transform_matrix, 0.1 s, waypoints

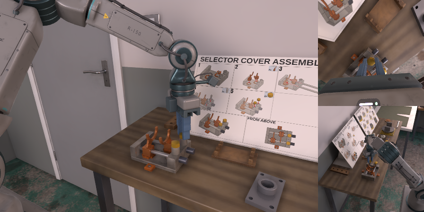R 485 -232 84, 1 -1 -100, -68 -74 0, 22. Base. Camera -18 -437 373, 82 46 -35, 47 -88 -5
matrix: 0.735 -0.678 0.010 0.485 -0.678 -0.735 -0.009 -0.232 0.013 0.000 -1.000 0.084; gripper: 0.022
base: 0.000 0.000 0.000

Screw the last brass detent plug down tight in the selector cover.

matrix: 0.719 -0.695 0.010 0.484 -0.695 -0.719 -0.008 -0.232 0.013 -0.001 -1.000 0.085; gripper: 0.000
